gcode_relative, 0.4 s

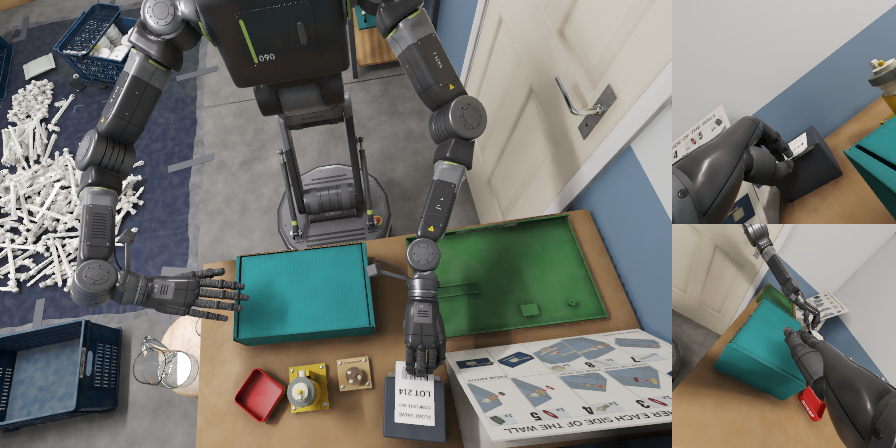R 546 -241 979, 3 22 -97, 13 97 22, 30, tips 55 104 74, 27 143 97, 5 153 102, -18 145 98, -40 121 88. L 731 177 938, 66 -13 -74, -73 14 -67, 0, tips 15 -40 124, 21 -54 126, 4 -55 125, -13 -53 122, -28 -51 109. Base. Camera 790 110 1776, -43 -6 -90, 10 99 -11

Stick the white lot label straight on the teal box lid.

T1 G91 G1 X0.0 Y0.0 Z0.0 A0.0 B0.0 C0.0 S29.4
T2 G91 G1 X5.2 Y-0.9 Z32.5 A0.0 B0.0 C0.0 S0.0
